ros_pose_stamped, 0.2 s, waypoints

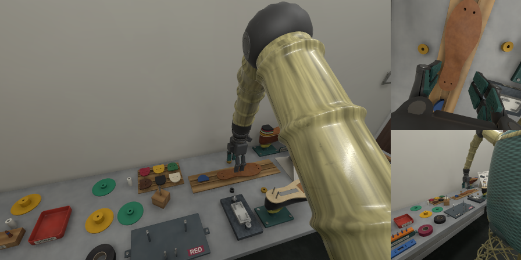R 808 -214 98, 0 0 -100, -97 -26 0, 72. Base. Camera 140 -1 737, 84 -1 -54, -2 -100 0
pose: {position: {x: 0.8081, y: -0.2142, z: 0.0978}, orientation: {x: 0.792, y: -0.610, z: -0.002, w: 0.002}}
gripper: {position: 0.0718}
base: {forward: 0.0000, left: 0.0000, turn_left: 0.000}

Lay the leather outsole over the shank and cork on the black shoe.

pose: {position: {x: 0.8158, y: -0.2056, z: 0.0939}, orientation: {x: 0.792, y: -0.610, z: 0.000, w: -0.001}}
base: {forward: -0.0002, left: 0.0000, turn_left: 0.000}
